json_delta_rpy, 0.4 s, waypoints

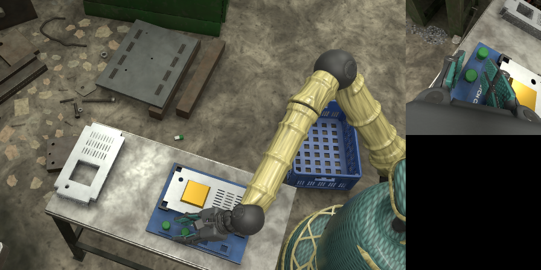R 547 376 681, 62 38 -69, 52 -85 0, 43. Base. Camera 311 658 1927, 26 -40 -88, -81 -58 2

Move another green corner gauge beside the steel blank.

{"arm": {"position": {"x": -0.8, "y": 0.0, "z": -0.2}, "grip": 0.04}}
